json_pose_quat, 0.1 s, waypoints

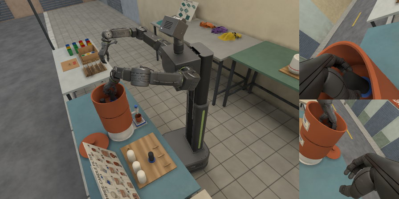R 519 -361 1185, 0 0 -100, 71 71 0, 22, tips 13 22 105, 20 57 105, 5 56 105, -8 34 56, -18 33 50. L 539 -67 1086, -1 1 -100, -94 34 1, 42, tips 13 -12 105, 20 -67 105, 5 -67 106, -8 -34 55, -18 -33 49. Base. Camera 456 964 1858, -13 -74 -66, -96 27 -11
{"right": {"position": [0.519, -0.361, 1.185], "rotation": [0.002, -0.382, -0.924, 0.001], "gripper": 0.022, "thumb": [0.013, 0.022, 0.105], "index": [0.020, 0.057, 0.105], "middle": [0.005, 0.056, 0.105], "ring": [-0.008, 0.034, 0.056], "little": [-0.018, 0.033, 0.050]}, "left": {"position": [0.539, -0.067, 1.086], "rotation": [0.002, 0.576, -0.817, -0.005], "gripper": 0.042, "thumb": [0.013, -0.012, 0.105], "index": [0.020, -0.067, 0.105], "middle": [0.005, -0.067, 0.106], "ring": [-0.008, -0.034, 0.055], "little": [-0.018, -0.033, 0.049]}, "base": [0.000, 0.000, 0.000]}

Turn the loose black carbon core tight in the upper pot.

{"right": {"position": [0.520, -0.360, 1.185], "rotation": [0.001, -0.381, -0.925, 0.002], "gripper": 0.023, "thumb": [0.013, 0.020, 0.104], "ring": [-0.008, 0.034, 0.055], "little": [-0.018, 0.033, 0.049]}, "left": {"position": [0.540, -0.067, 1.086], "rotation": [0.000, 0.776, -0.631, -0.001], "gripper": 0.031, "thumb": [0.013, -0.019, 0.104], "index": [0.020, -0.062, 0.105], "middle": [0.005, -0.060, 0.105], "little": [-0.018, -0.033, 0.050]}}
